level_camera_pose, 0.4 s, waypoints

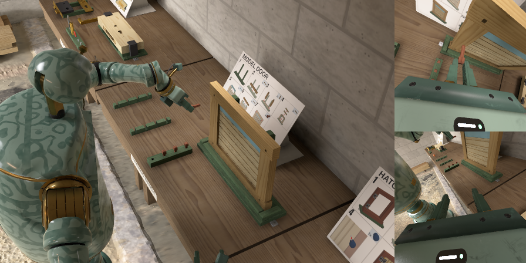R 34 1079 756, -6 34 94, 100 1 6, 54. L -29 1067 1374, 57 80 18, 55 -21 -81, 13. Base. Camera 1323, 0 65 76, 100 0 0
R508770439494534594600501506054 L493767594557580518555479419013 B500500500

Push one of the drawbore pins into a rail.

R509770439 L503760596557577530547500412000
